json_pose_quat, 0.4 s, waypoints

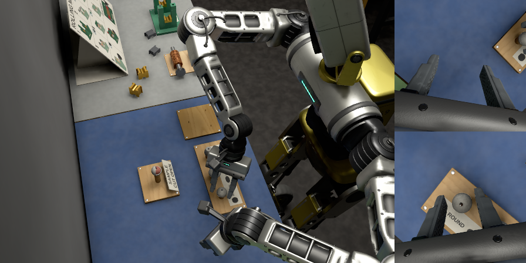R 364 88 57, 27 33 -91, 76 -65 0, 40. L 433 225 116, 21 -36 -91, -87 -50 0, 60. Base. Camera 587 595 1119, -17 -55 -82, -96 29 0
{"right": {"position": [0.364, 0.088, 0.057], "rotation": [0.093, -0.886, -0.410, -0.196], "gripper": 0.040}, "left": {"position": [0.433, 0.225, 0.116], "rotation": [0.107, 0.845, -0.489, 0.188], "gripper": 0.060}, "base": [0.000, 0.000, 0.000]}

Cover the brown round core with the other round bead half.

{"right": {"position": [0.363, 0.074, 0.120], "rotation": [0.092, -0.884, -0.413, -0.197], "gripper": 0.059}, "left": {"rotation": [0.105, 0.844, -0.491, 0.186]}}
